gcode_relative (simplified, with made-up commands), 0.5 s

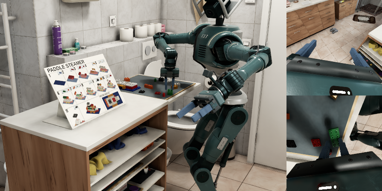R 284 -97 925, 0 -1 -100, -98 18 -1, 28. L 356 837 1098, 82 33 -47, 23 -94 -25, 110. Base. Camera 570 1891 1506, -6 -95 -30, -100 6 0

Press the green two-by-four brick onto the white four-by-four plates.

T1 G91 G1 X-4.7 Y-2.8 Z-9.8
